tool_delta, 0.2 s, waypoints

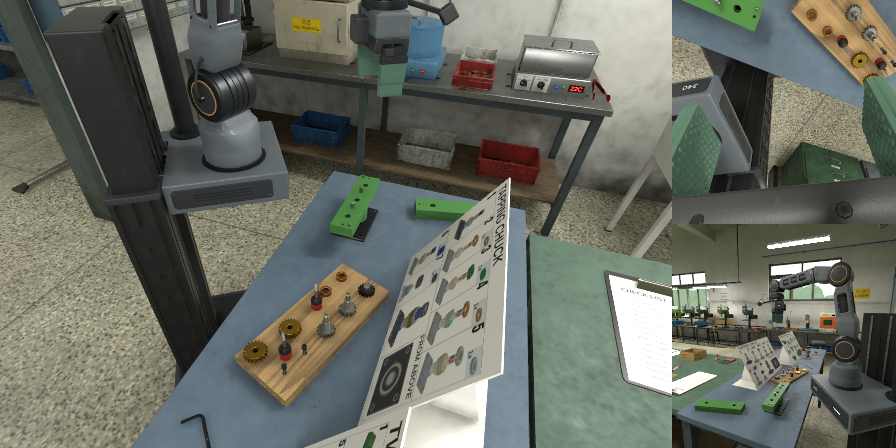R 73 210 648, 0 100 0, 25 0 -97, 94. Base. Camera 645, 1 63 78, 100 -1 0

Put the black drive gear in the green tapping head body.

R492511546500500504461 B500500500
